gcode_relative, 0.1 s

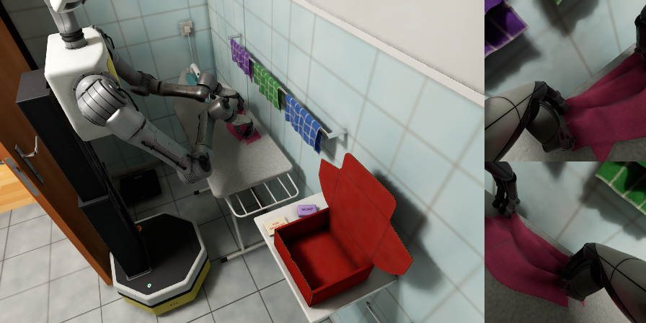R 599 17 35, 1 1 -100, 100 -1 1, 0, tips 19 51 130, 24 65 134, 7 65 133, -11 62 131. L 632 226 40, 8 -1 -100, -99 7 -8, 47, tips 13 -19 134, 25 -82 135, 7 -83 135, -11 -83 132. Base. Camera 183 -1079 999, 24 67 -70, 92 -39 -6

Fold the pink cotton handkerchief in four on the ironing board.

T2 G91 G1 X0.2 Y-0.2 Z-3.3 A0.0 B0.0 C0.0 S47.3
